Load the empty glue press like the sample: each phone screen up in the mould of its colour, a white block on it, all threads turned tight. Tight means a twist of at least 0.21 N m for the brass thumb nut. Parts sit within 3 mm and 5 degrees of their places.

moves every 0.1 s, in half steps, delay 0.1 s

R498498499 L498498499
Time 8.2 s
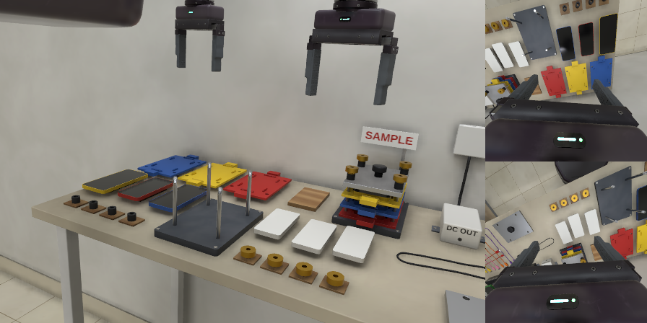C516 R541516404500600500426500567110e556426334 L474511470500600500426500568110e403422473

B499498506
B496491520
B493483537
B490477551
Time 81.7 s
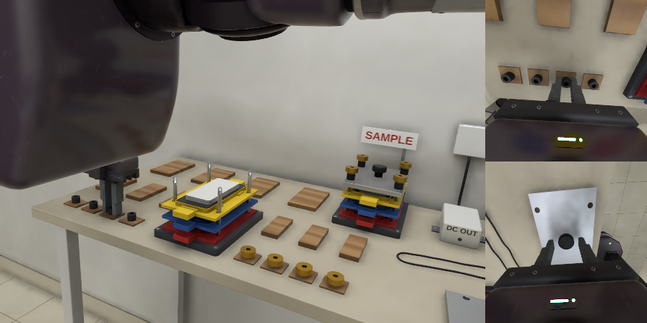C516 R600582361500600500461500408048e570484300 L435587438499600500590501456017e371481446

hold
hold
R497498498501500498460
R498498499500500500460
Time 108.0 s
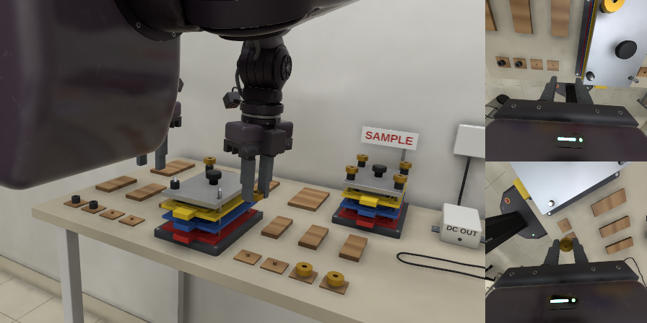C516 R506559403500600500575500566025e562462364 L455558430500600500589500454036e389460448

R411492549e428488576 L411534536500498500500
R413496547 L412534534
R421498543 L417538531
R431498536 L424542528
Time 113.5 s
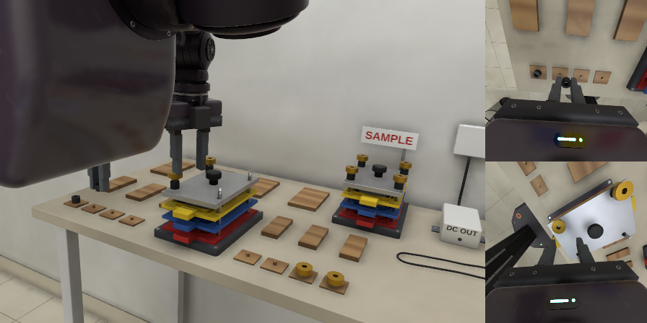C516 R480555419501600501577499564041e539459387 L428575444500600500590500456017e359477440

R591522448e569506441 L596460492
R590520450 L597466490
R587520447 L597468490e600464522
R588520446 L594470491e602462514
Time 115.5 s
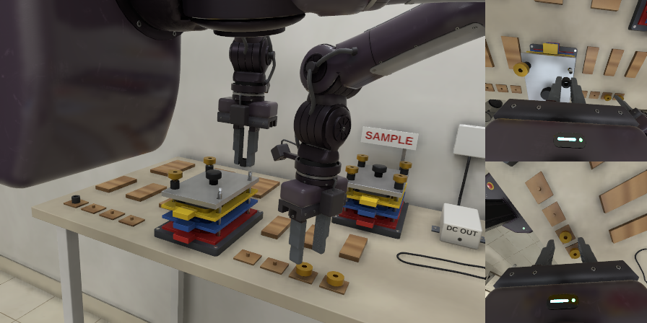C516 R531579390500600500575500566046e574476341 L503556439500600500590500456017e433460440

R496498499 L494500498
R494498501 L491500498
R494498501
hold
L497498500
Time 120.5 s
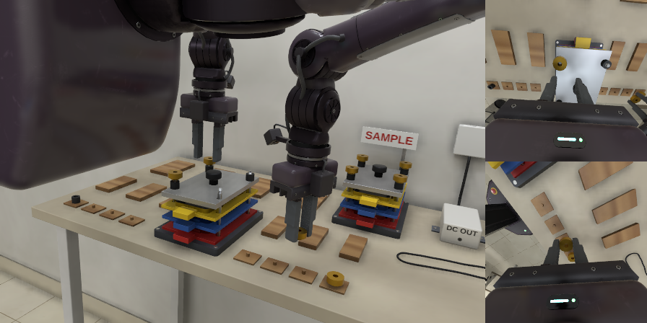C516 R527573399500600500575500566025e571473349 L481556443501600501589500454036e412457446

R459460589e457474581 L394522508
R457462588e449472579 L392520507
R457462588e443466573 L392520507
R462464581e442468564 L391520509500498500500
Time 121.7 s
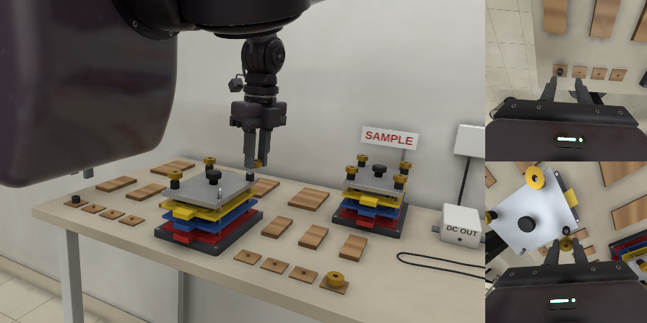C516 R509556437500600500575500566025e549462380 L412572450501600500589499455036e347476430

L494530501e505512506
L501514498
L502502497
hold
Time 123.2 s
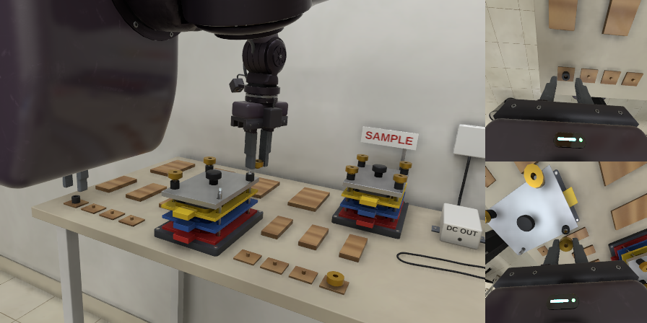C516 R510556437500600500575500566025e549462379 L410579450500600500589500455036e346480429

R495502504 L500508497
R489506512 L498520499
R488506513 L500524500e507514510
R489506512 L501524498500498500500
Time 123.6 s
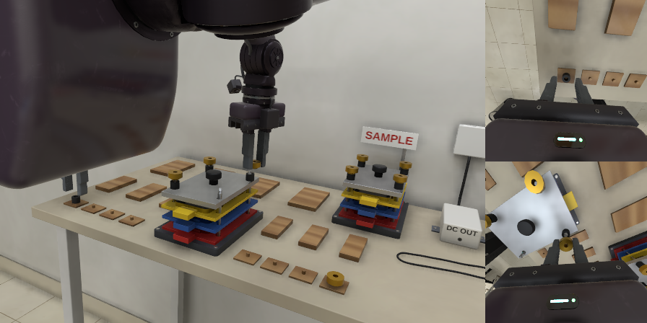C516 R508557439500600500575500566025e548463381 L410582450500600500590500455036e346480430

R494508505 L501522496
R498510499 L502516497
R502510497 L501508496
R502508497
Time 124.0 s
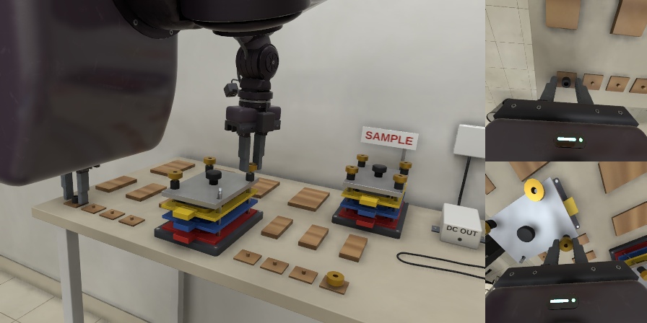C516 R507560441500600500575500566025e546464383 L410587450500600500590500456036e348482431

R500504497
hold
L501498498500500500464
hold
hold
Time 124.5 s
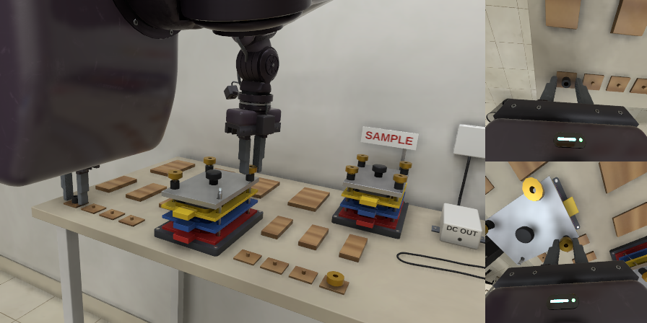C516 R507560441500600500575500566025e546464383 L410587450500600500590500456036e348482431

hold
hold
hold
hold
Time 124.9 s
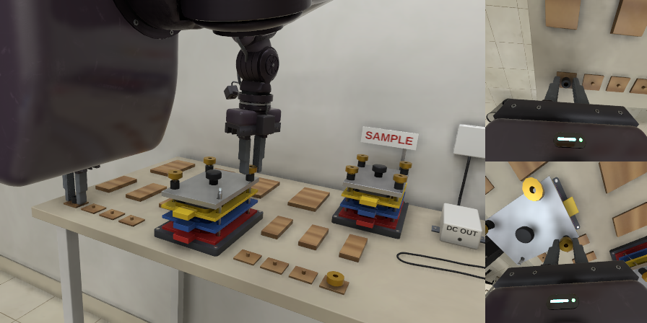C516 R507560441500600500575500566025e546464383 L410587450500600500590500456018e348482431

hold
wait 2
R501500496500502500515 L500480497
R501500496500504500500 L502462497
L516448489
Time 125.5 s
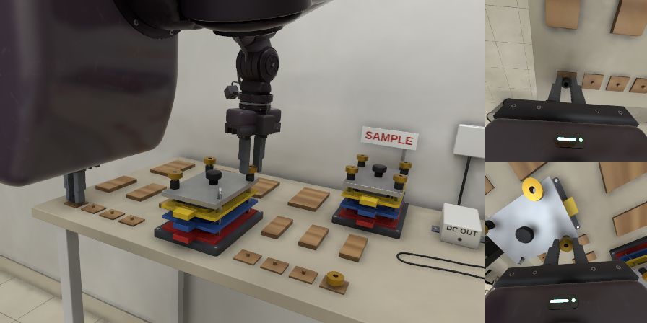C516 R507560441500600500575500566025e546464383 L410586450500600500590500456017e347482430

R501500496500502500500 L532440481
L556440472
R501496498 L575448463
R505482496 L584456458e575470553
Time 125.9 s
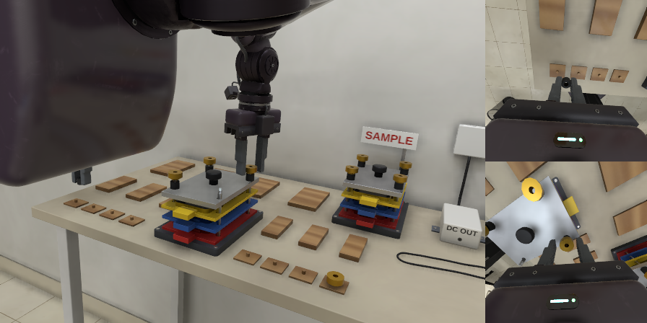C516 R507561440500600500576500564040e546465383 L417573447501600500590500456017e349479433

R508468489500496500506 L586462455e586466552
R520472467500488500500 L587464453e595458546
R533486442500478500500 L587466453e600446537
R546504425502472501500 L586466455e602448526
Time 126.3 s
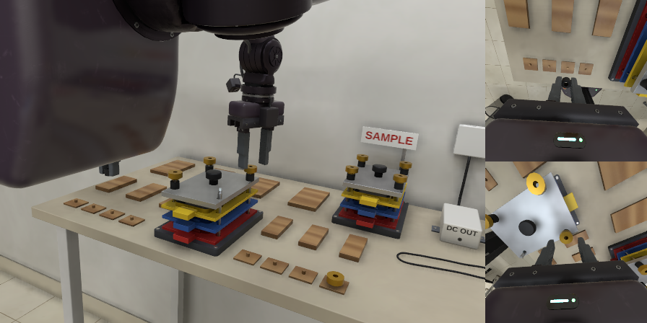C516 R509556438500600500574500568046e549462380 L436565438500600500590500456017e367471444

R554514418500468500500 L586464455e598460519
R553520415500464500500 L588464456e601460508
R552522414500464500500 L585466456e602456496
R553520412500466500500 L585468456e596464492
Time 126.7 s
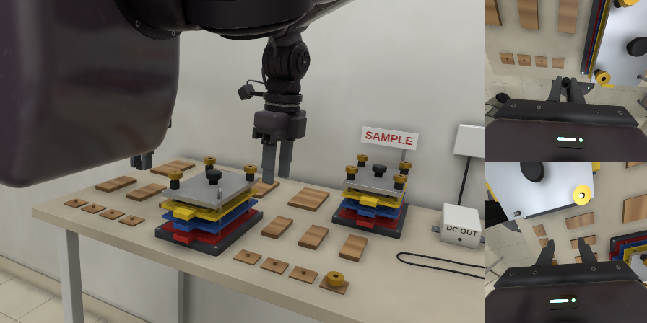C516 R520558420500600500555500584046e561461365 L455557428500600500590500456017e390460448

R553520415500466500500 L585468456
R553522415498464499500 L586474455
R553524415498464499500 L585484456
R547532420500468500500 L576502462
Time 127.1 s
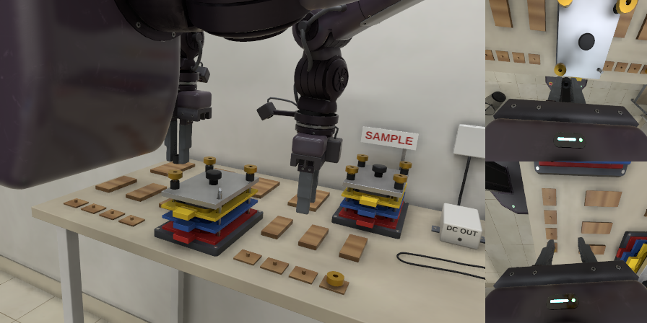C516 R532564401500600500530500595046e570464345 L475550418500600500590500456017e412455445

R541542428500472500500e518546419 L560520470
R528546449498478499500e512552447 L533530482
R516546472498488499500e506540479 L512530494
R504538491e503526500 L500518500
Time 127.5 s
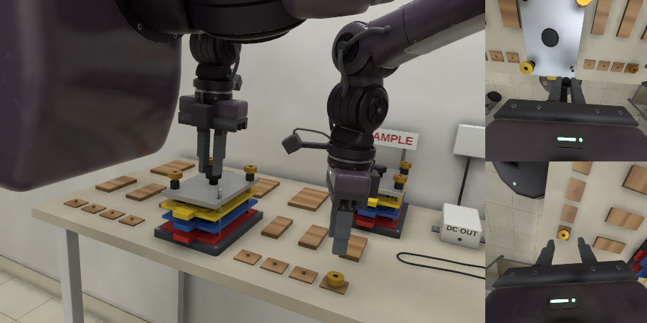C516 R542573386499600501509500600046e575473327 L489554411499600500590500456017e427458442

R497528498e501516508
R497514498e501508506
hold
hold
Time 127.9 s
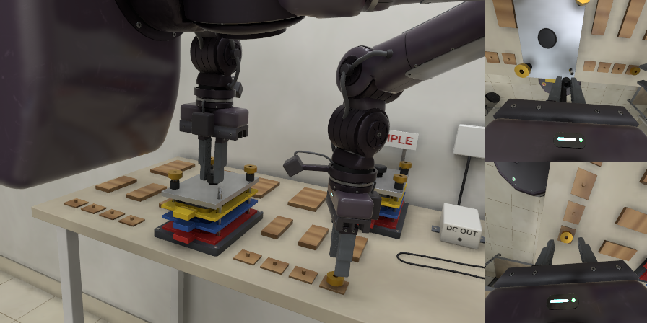C516 R543579385500600500507500600046e575477327 L489556412500600500590500456017e428459442

hold
hold
hold
R497498500 L494498501
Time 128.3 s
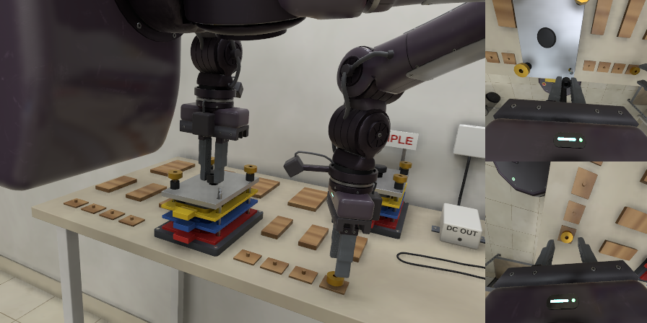C516 R543579385500600500507500600046e575477327 L489556411500600500590500456017e428459442

R493496502 L493500500
L494500501
hold
hold
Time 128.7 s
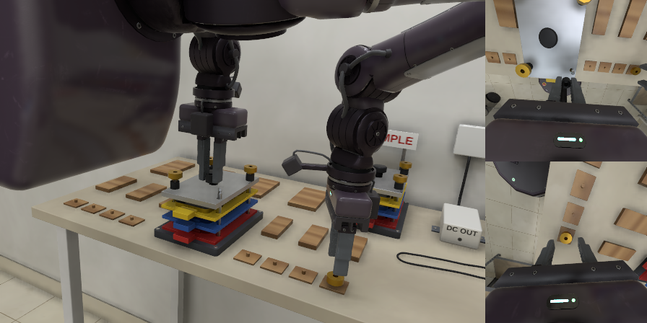C516 R542579385500600500507500600046e575477328 L489556412500600500590500456017e427459442

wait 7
R500500497
hold
R498498499
hold
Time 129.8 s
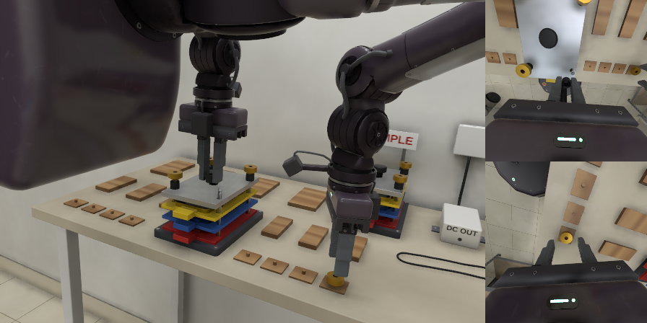C516 R543579385500600500507500600046e575477327 L489556412500600500590500456017e427459442

R496500499 L498500499
R496510499 L506502502
R497520498500498500500e500516510 L515504504
R498524499e500522510 L516506505
R498524499e500516510 L515506506
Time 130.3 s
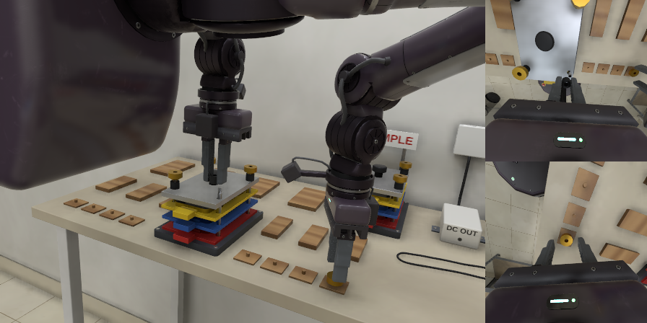C516 R542582385500600500506500600046e575478328 L491557412500600500590500456017e429459442

R498520499e501512506 L508508503
R497516500 L500510500
R496510499 L497516498
L497520498
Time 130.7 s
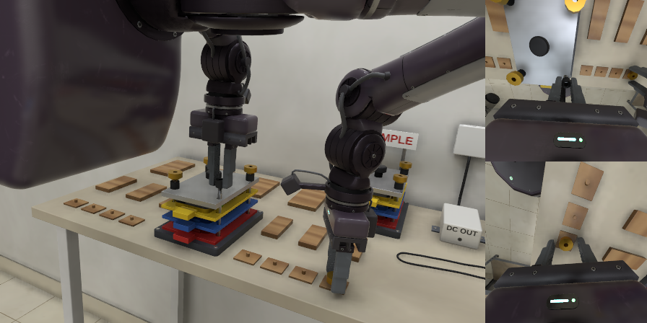C516 R542587385500600500506500600046e575481329 L493560413500600500590500456017e431461441

L497522500
L497520500
L497512500
R498498499
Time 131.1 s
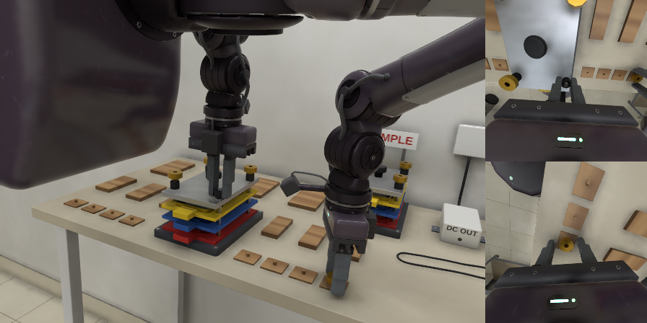C516 R542587385500600500506500600046e575481330 L493564413500600500590500456017e432463442

hold
R498498499501500498460
R498498499501500498460
R497498500500500500460
hold
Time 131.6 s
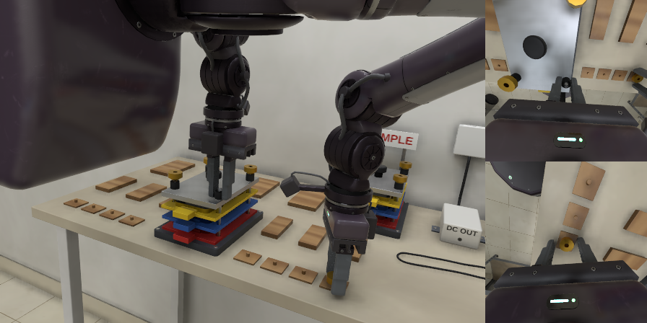C516 R542587385500600501506499600046e575482329 L493565413500600500590500456017e432464442

hold
R497498498500500500468
hold
R498498499
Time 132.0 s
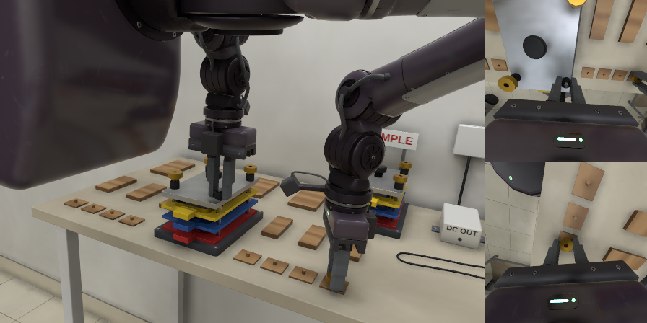C516 R542587385500600500506500600025e575481329 L493565413500600500590500456017e432464442

hold
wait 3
L498498499503502500513
L498498499503504500500
L497500500500504500500
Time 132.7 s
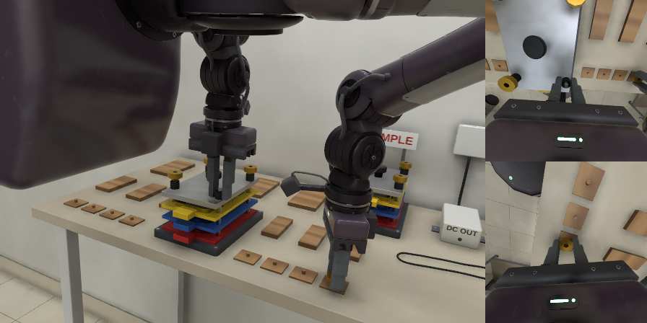C516 R542587385500600500506500600025e575482329 L493564413500600501589500455017e432464442

L496500499
hold
R497496500 L497496498
R497480500 L497480498
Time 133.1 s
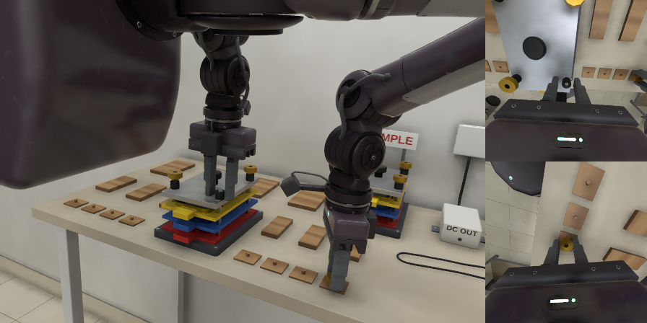C516 R542587385500600500506500600025e575481329 L493565413500600500589500454030e432464442

R494460501 L494464501
R478442509498492499500 L476454509e470470503
R459434522498480499500 L454452518500500500516e451466509
R435438537500470500500 L432464531
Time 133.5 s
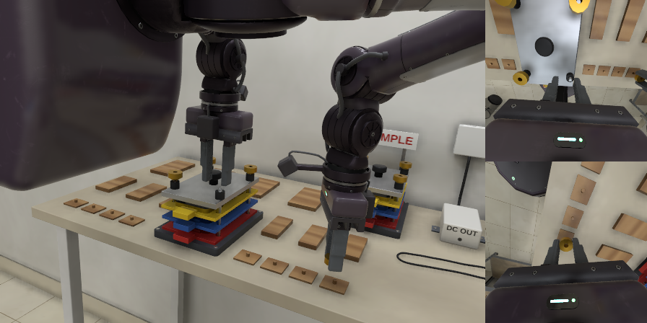C516 R540578386500600500501500600025e575479329 L490557415500600500589500454030e429459442

R420446547500462500500 L417480541
R413456553498458499500e478466600 L411490543500498500500
R412462554500456500500e461454606 L411494543
R412462551500456500500e450446600 L418498536500498500500
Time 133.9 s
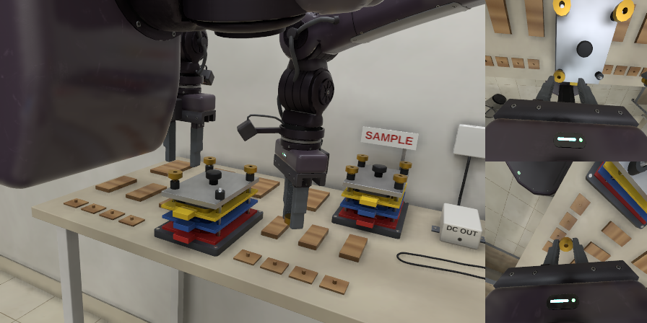C516 R522566398500600500472500596025e572472347 L472552424501600500589500455046e409455446

R413462550500458500500e447460591 L430498530
R420466547502460501500e441460579 L447496521
R429470542502464501500e441456563 L465498514
R447478531500474500500e454470545
